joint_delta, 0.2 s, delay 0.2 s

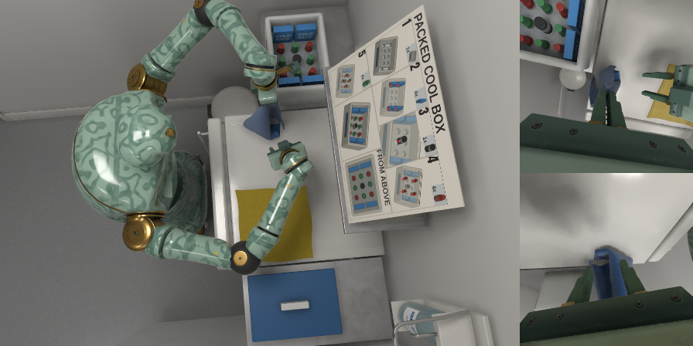R joints 121 21 -89 82 -81 88 -75, 553 19 114, -16 51 -84, -95 -32 -1, 45. L joints 144 31 -89 91 -115 132 17, 528 142 244, 16 2 -99, 3 -100 -1, 4. Torso joints 155. Base. Camera 470 -306 1277, 1 21 -98, 100 -5 0

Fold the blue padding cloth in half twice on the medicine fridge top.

R418475543503491330669500 L500500500500500500500496 B500500500
